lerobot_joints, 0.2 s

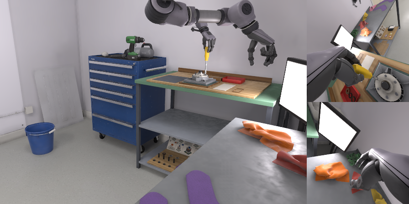R joints -21 28 114 10 -57 26, 381 -399 1120, 0 0 -100, 98 -18 0, 41, tips 15 19 124, 23 75 126, 5 75 125, -11 40 66, -27 38 59. L joints 9 32 86 66 -82 -77, 453 389 1104, 6 4 -100, -30 95 2, 19, tips 15 -28 124, 22 -64 125, 5 -62 125, -12 -43 56, -28 -40 50. Torso joints 795. Base. Camera -206 -1330 1243, 15 95 -29, 99 -15 1
{"right_j1.pos": -21.3, "right_j2.pos": 27.8, "right_j3.pos": 114.5, "right_j4.pos": 10.5, "right_j5.pos": -56.6, "right_j6.pos": 25.7, "right_grip.pos": 43, "right_thumb_x.pos": 14.9, "right_thumb_y.pos": 18.5, "right_thumb_z.pos": 124.5, "right_index_x.pos": 23.0, "right_index_y.pos": 74.9, "right_index_z.pos": 125.7, "right_middle_x.pos": 5.0, "right_middle_y.pos": 75.0, "right_middle_z.pos": 125.4, "right_ring_x.pos": -11.3, "right_ring_y.pos": 40.1, "right_ring_z.pos": 66.0, "right_little_x.pos": -27.0, "right_little_y.pos": 37.5, "right_little_z.pos": 59.4, "left_j1.pos": 8.7, "left_j2.pos": 32.0, "left_j3.pos": 86.1, "left_j4.pos": 65.5, "left_j5.pos": -82.5, "left_j6.pos": -76.7, "left_grip.pos": 20, "left_thumb_x.pos": 14.9, "left_thumb_y.pos": -28.5, "left_thumb_z.pos": 124.3, "left_index_x.pos": 22.0, "left_index_y.pos": -64.0, "left_index_z.pos": 125.3, "left_middle_x.pos": 5.0, "left_middle_y.pos": -61.9, "left_middle_z.pos": 124.9, "left_ring_x.pos": -11.8, "left_ring_y.pos": -42.8, "left_ring_z.pos": 55.7, "left_little_x.pos": -27.7, "left_little_y.pos": -40.1, "left_little_z.pos": 50.5, "t1.pos": 794.6, "forward.pos": 0.0, "left.pos": 0.0, "turn_left.pos": 0.0}

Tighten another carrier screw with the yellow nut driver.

{"right_j1.pos": -21.4, "right_j2.pos": 28.0, "right_j3.pos": 114.5, "right_j4.pos": 10.6, "right_j5.pos": -56.6, "right_j6.pos": 25.8, "right_grip.pos": 43, "right_thumb_x.pos": 14.5, "right_thumb_y.pos": 18.4, "right_thumb_z.pos": 124.8, "right_index_x.pos": 23.3, "right_index_y.pos": 75.1, "right_index_z.pos": 125.7, "right_middle_x.pos": 5.0, "right_middle_y.pos": 75.7, "right_middle_z.pos": 125.4, "right_ring_x.pos": -11.4, "right_ring_y.pos": 40.1, "right_ring_z.pos": 66.1, "right_little_x.pos": -27.3, "right_little_y.pos": 37.4, "right_little_z.pos": 59.1, "left_j1.pos": 20.3, "left_j2.pos": 27.1, "left_j3.pos": 72.1, "left_j4.pos": 61.2, "left_j5.pos": -102.6, "left_j6.pos": -106.0, "left_grip.pos": 5, "left_thumb_x.pos": 20.1, "left_thumb_y.pos": -65.8, "left_thumb_z.pos": 107.6, "left_index_x.pos": 20.0, "left_index_y.pos": -40.2, "left_index_z.pos": 115.7, "left_middle_x.pos": 5.0, "left_middle_y.pos": -49.2, "left_middle_z.pos": 118.6, "left_ring_x.pos": -11.7, "left_ring_y.pos": -42.8, "left_ring_z.pos": 55.6, "left_little_x.pos": -27.5, "left_little_y.pos": -40.2, "left_little_z.pos": 50.4, "t1.pos": 794.3, "forward.pos": 0.0, "left.pos": 0.1, "turn_left.pos": 0.0}
